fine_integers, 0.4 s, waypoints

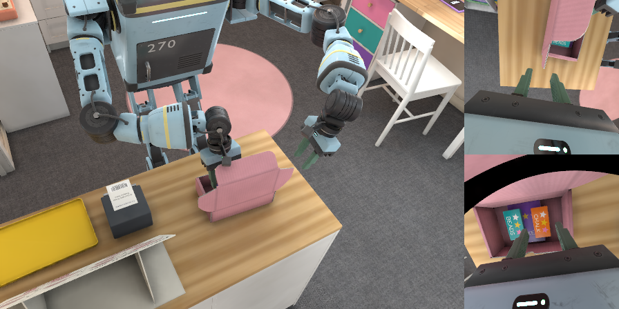R 523 -15 101, 28 1 -96, 2 -100 -1, 54. L 616 186 215, -6 -31 -95, -100 8 4, 37. Base. Camera 1114 -348 1034, -55 33 -77, 44 90 7
52303,-1513,10098,-31013,-352,-4411,5417,61628,18631,21491,19569,-21041,2712,3716,0,0,0

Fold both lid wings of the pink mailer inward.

52377,-5146,16451,-28954,-8318,-4153,4814,61748,18646,21573,19622,-20957,2754,3716,-9,-6,2
